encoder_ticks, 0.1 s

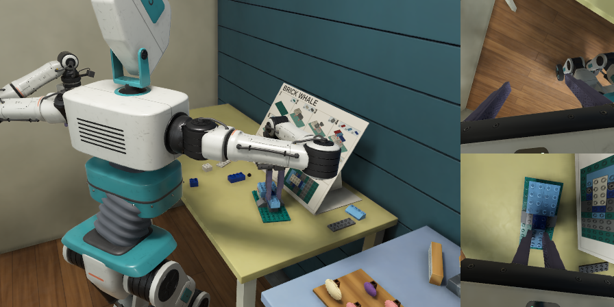R joints 88 83 -97 128 -96 83 8, 331 -349 846, 1 0 -100, 60 -80 1, 24. L joints 114 111 -88 134 -79 113 -155, 220 440 973, 0 0 -100, 0 -100 0, 128. Torso joints 322. Base. Camera -715 -742 1569, 78 42 -45, 48 -88 1
3049,2993,947,3508,954,2994,2145,24,3344,3316,1048,3573,1153,3338,283,128,322,0,0,2048

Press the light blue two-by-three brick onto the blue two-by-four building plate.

3046,2993,947,3500,954,2992,2137,0,3344,3315,1048,3573,1153,3339,284,128,322,0,0,2048
